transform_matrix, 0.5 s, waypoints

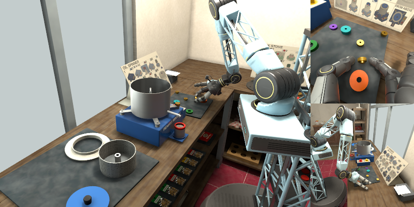R 380 -488 32, 77 1 -64, 7 -100 6, 39, tips 0 -34 175, 30 123 158, 0 29 178, -30 124 157. Base. Camera 375 1023 755, 17 -87 -46, -98 -20 1
matrix: 0.635 0.067 0.770 0.380 0.088 -0.996 0.014 -0.488 0.768 0.059 -0.638 0.032; gripper: 0.039; thumb: 0.000 -0.034 0.175; index: 0.030 0.123 0.158; middle: 0.000 0.029 0.178; ring: -0.030 0.124 0.157
base: 0.000 0.000 0.000

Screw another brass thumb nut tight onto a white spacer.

matrix: 0.641 0.068 0.764 0.381 0.086 -0.996 0.017 -0.488 0.763 0.055 -0.644 0.052; gripper: 0.038; thumb: 0.000 -0.032 0.176; index: 0.030 0.124 0.158
